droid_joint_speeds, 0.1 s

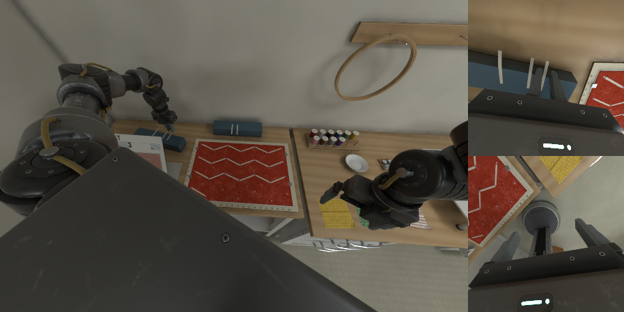R joints 107 24 -93 141 -80 12 -151, 354 -154 1108, 0 0 -100, 0 -100 0, 110. L joints 73 67 -101 61 -64 7 102, 441 660 882, 0 0 -100, 28 -96 0, 16. Torso joints 836. Base. Head 32 56. Camera 110 38 1520, 47 30 -83, 53 -85 0

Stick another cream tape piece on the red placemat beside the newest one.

[0.00, 0.00, 0.00, 0.00, 0.00, 0.00, 0.00, 0.00, -0.17, 0.00, 0.02, 0.09, 0.19, -0.15, 0.10, 0.88, 0.001, 0.000, 0.000, 0.00, 0.00, 0.00]
